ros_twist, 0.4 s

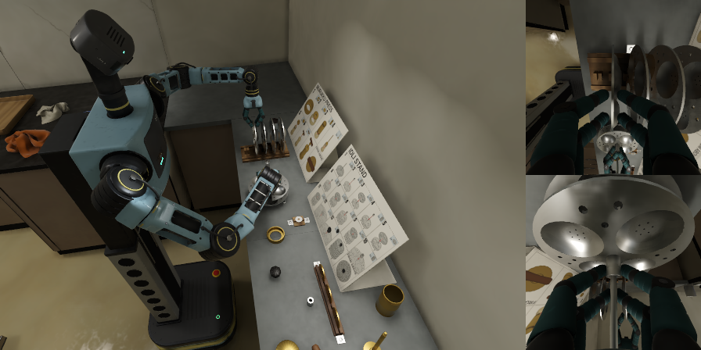R 461 128 94, 8 72 -69, -99 11 0, 13, tips 19 -15 131, 19 15 131, -19 6 128, -19 -6 128. L 445 419 178, -3 -14 -99, 100 0 -3, 10, tips 18 12 132, 19 -13 131, -19 -14 131, -19 14 131. Base. Camera 349 -734 945, 8 72 -69, 99 -15 -5

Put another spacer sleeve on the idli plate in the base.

right_twist: {linear: {x: 0.000, y: 0.000, z: 0.000}, angular: {x: 0.00, y: 0.00, z: 0.00}}
right_gripper: {position: 0.027}
right_thumb: {thumb_x: 0.000, thumb_y: -0.035, thumb_z: 0.005}
right_index: {index_x: 0.000, index_y: 0.043, index_z: 0.008}
right_middle: {middle_x: 0.000, middle_y: 0.035, middle_z: 0.008}
right_ring: {ring_x: 0.000, ring_y: -0.035, ring_z: 0.008}
left_twist: {linear: {x: 0.000, y: 0.000, z: 0.000}, angular: {x: 0.00, y: 0.00, z: 0.00}}
left_gripper: {position: 0.000}
left_thumb: {thumb_x: 0.000, thumb_y: -0.011, thumb_z: 0.000}
left_index: {index_x: 0.000, index_y: 0.012, index_z: 0.000}
left_middle: {middle_x: 0.000, middle_y: 0.013, middle_z: 0.000}
left_ring: {ring_x: 0.000, ring_y: -0.010, ring_z: 0.000}
cmd_vel: {linear: {x: 0.000, y: 0.000}, angular: {z: 0.000}}
